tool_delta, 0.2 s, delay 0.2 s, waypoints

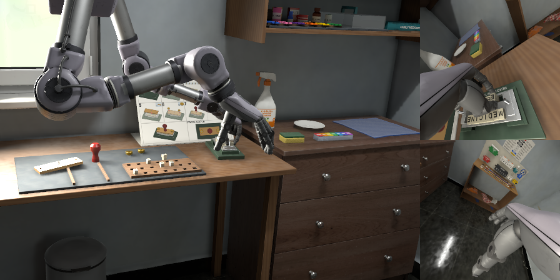R 96 341 1088, 0 100 0, 99 0 15, 96, tips 15 -12 123, 26 105 124, 5 106 125, -16 106 122, -40 102 103. L 116 560 1841, -1 100 0, -85 -1 -52, 5, tips 14 -32 124, 22 -59 125, 5 -45 62, -12 -43 56, -28 -40 51. Base. Camera 1413, 2 29 96, 100 -6 0

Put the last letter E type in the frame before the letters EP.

R500500500t500500500 L497500502501501500495t504489497i499510496m500500500r500500500l500500500 B500500500
